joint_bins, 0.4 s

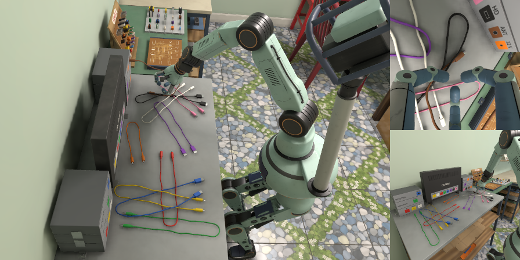R joints 37 26 105 58 16 -13, 490 -336 51, 49 -19 -85, 18 -93 31, 22, tips 0 -19 133, 16 9 132, -17 10 132. Torso joints 171. Base. Camera 481 932 1123, -9 -68 -73, -100 4 9

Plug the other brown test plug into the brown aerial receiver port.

129 130 126 132 131 135 40 128 128 128 128 128 128 128 128 128 128 128 128 128
